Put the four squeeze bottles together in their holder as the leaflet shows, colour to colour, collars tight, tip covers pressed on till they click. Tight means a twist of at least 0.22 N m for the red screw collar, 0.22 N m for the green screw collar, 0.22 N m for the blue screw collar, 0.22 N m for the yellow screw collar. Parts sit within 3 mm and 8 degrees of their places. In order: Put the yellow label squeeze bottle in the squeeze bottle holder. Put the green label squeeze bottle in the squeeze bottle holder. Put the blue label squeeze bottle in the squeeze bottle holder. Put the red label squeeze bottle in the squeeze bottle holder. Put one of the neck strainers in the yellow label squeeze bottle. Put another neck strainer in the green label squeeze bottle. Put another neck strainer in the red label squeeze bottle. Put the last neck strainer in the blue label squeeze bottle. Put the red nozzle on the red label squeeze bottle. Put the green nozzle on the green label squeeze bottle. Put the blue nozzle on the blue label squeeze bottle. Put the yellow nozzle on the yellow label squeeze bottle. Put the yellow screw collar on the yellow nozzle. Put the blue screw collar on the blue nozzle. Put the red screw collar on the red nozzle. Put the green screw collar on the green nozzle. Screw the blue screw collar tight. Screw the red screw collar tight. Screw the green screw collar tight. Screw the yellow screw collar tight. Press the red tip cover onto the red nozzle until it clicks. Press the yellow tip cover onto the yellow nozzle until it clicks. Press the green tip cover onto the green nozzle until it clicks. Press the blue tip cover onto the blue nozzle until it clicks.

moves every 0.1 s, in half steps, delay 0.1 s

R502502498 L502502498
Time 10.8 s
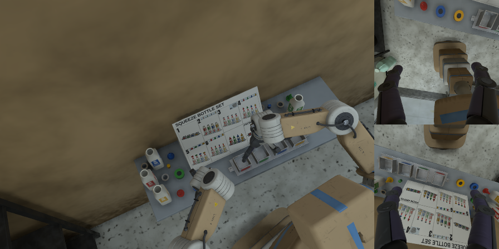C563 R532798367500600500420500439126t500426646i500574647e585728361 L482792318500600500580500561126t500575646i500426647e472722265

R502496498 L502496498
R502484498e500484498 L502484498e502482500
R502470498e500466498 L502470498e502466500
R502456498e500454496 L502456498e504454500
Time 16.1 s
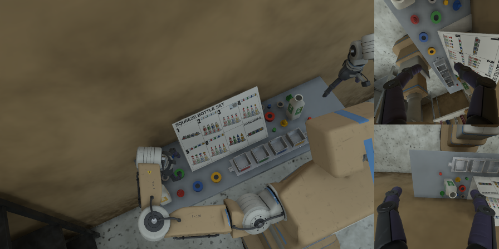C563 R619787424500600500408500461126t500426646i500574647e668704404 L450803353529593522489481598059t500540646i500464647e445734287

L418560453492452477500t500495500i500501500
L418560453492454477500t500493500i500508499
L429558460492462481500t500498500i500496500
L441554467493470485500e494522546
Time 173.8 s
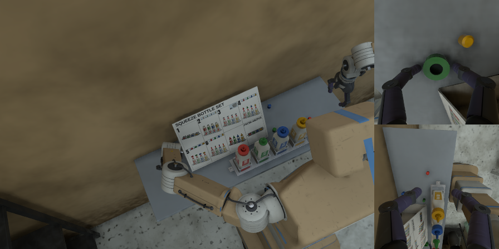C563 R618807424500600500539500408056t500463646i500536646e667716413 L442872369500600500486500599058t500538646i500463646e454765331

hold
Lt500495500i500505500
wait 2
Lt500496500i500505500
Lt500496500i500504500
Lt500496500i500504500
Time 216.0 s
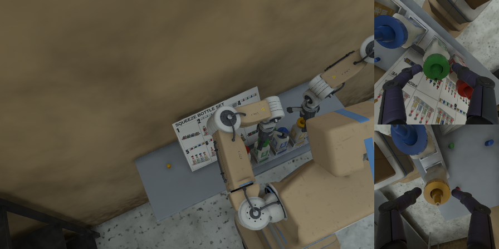C563 R586828407500600500505500600056t500463646i500536646e624719414 L541828387500600500457500410056t500537646i500464646e499735365

hold
Rt500505500i500495500 Lt500495500i500505500
hold
Rt500505500
Rt500505500i500495500 Lt500495500i500505500
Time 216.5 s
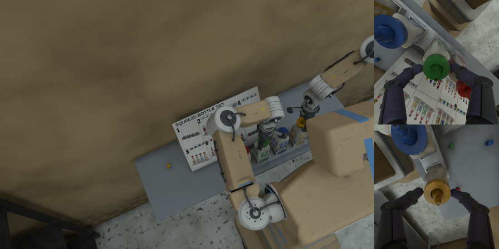C563 R586828407500600500505500600049t500467646i500533646e624719414 L541828387500600500457500410048t500533646i500468646e499735365

Rt500505500 Li500505500
Rt500501500i500499500 Lt500501500i500501500
Rt500508498i500487497 Lt500492498i500513497
Rt500517495i500474492 Lt500483495i500525492
Rt500523492i500466487 Lt500476492i500533487
Ri500467488 Li500532488
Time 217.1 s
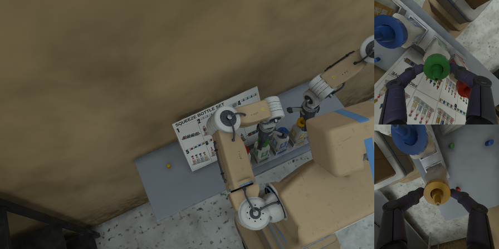C563 R586828407500600500505500600043t500471646i500530646e624719414 L541828387500600500457500410043t500530646i500471646e499735365

Rt500524492i500466487 Lt500476492i500533487
hold
hold
R500502498500546500500e511520511 L500502498500544500500
R500502498500592500500 L500502498500590500500
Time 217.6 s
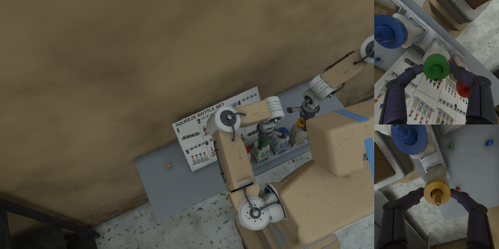C563 R586828407500600500505500600042t500472646i500530646e624719414 L541828387500600500457500410042t500529645i500471646e499735365

R502502500500612500500 L500502498500612500500e508474497
R500502500500614500500 L500502498500614500500
R500502498500614500500 L500500496500614500500
R500502498500614500500 L500502498500616500500
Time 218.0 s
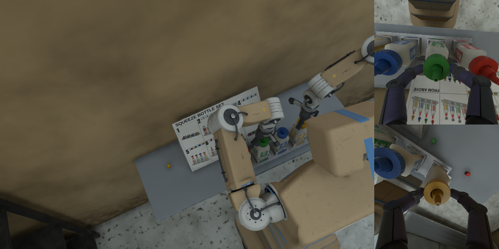C563 R586828407500600500576500565042t500471646i500530646e627725418 L541828387500600500405500470041t500529645i500471646e501730365

R502502498500616500500 L500502498500616500500e514474495
R502502498502616500500 L500502498500614500500
R500502498502614500500 L500500498500614500500
R500502498500612500500 L500500496500614500500
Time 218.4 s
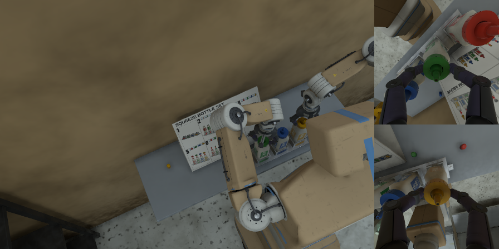C563 R586828407500600500600500497042t500471646i500530646e629728419 L541828387500600500409500541041t500529645i500471646e503726364

R500502498500614500500e506510505 L500502498500614500500
R500502496500614500500 L500502498500614500500e508488497
R500502496500616500500 L500502498500616500500e500500500
R500502498500616500500 L500502496502614500500
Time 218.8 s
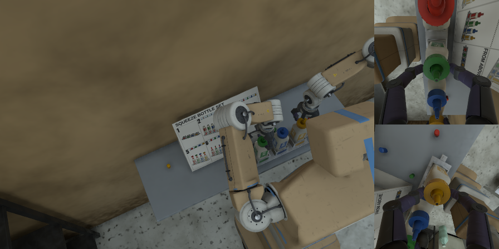C563 R586828407500600500567500426042t500471646i500530646e629731420 L541828387500600500467500594041t500529645i500471646e506723363

R500502498500616500500e502504500 L500502496502614500500e496500500
R500502498500614500500 L500500498500614500500
R500502498500614500500 L500502498500616500500e498500500
R500502498500614500500 L500502498500616500500e498504502
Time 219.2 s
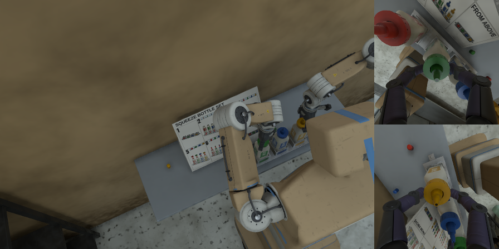C563 R586828407500600500490500400042t500471646i500530646e630733420 L541828387500600500547500588041t500529645i500471646e506723363

R500502498500614500500 L500502498500614500500e496504502
R500502498500616500500 L498502498500614500500
R500502498500616500500e502504502 L500502498500616500500e500496498
R500502498500616500500 L500500498500616500500e496502500
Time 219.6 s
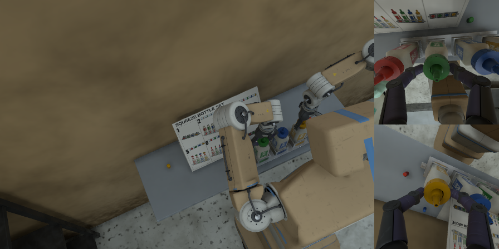C563 R586828407500600500421500439042t500471646i500530646e631736421 L541828387500600500597500526041t500529645i500471646e506723364

R500500498500614500500e500496500 L500502498502614500500e496502500
R500502498500608500500e498488498 L500502498502608500500e500498500
R500502498500568500500 L500500496500568500500
R500500498500528500500 L500500498500528500500
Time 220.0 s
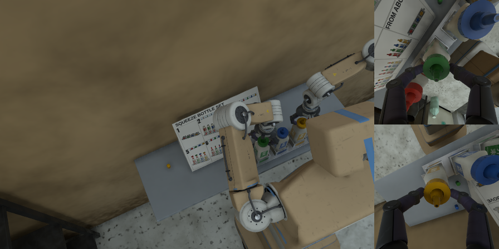C563 R586829407500600500401500515042t500471646i500530646e631735421 L541828387500600500586500448041t500529645i500471646e506723364

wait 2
Rt500518495i500474492 Lt500483495i500526492
Rt500506498i500491498 Lt500494499i500509498
Rt500499500i500501500 Lt500501500i500499500
Rt500497500i500503500 Lt500503500i500497500
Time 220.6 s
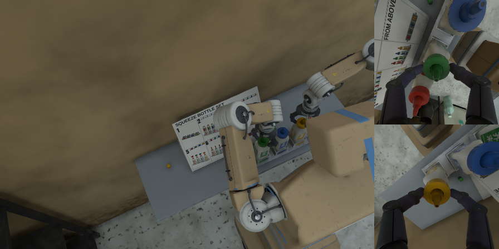C563 R586828407500600500404500527043t500471646i500530646e631735421 L541828387500600500579500438043t500530646i500470646e506723364

Rt500496500i500505500 Lt500504500i500496500
hold
Rt500497500i500502500 Lt500502500
Rt500498500 Lt500502500
R500502496502494500500t500498500 L498502498500494500500i500499500
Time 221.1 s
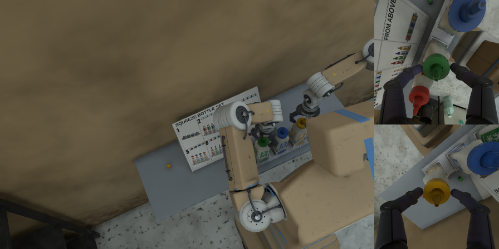C563 R586828407500600500404500527052t500466646i500535646e631735421 L541828387500600500579500438051t500534646i500466646e506723364

R500502496502456500500i500501500 L500502498500456500500
R500502498500412500500e496486496 L500502498500412500500
R500502498500390500500 L500502498500390500500
R500500498500384500500 L500502498500384500500
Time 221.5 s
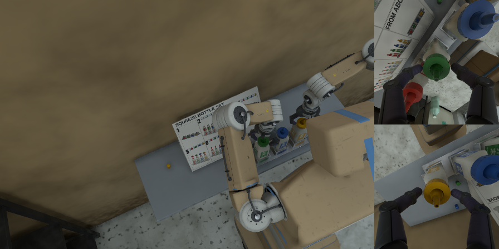C563 R586829407500600500401500486054t500464646i500535646e630733420 L541828387500600500597500475053t500535646i500465646e504726364

R500500498500386500500e496482496 L500502496500386500500
R500500498500384500500 L500502496500384500500
R500502498500384500500 L500502498500384500500
R500502498500386500500 L500502498500386500500
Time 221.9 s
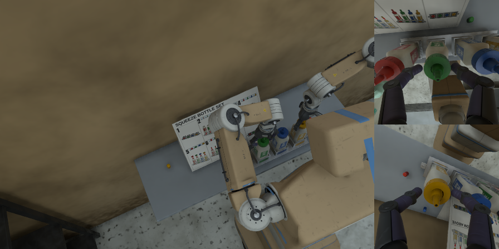C563 R586828407500600500435500424055t500464646i500535646e629730420 L541828387500600500589500545053t500535646i500465646e501730365

R500502498500386500500e491478491 L500502498500386500500
R500500498500384500500 L500502498500384500500i500499501
R500500498502386500500 L500502498500386500500
R500502498502386500500 L502500498500386500500e500508502
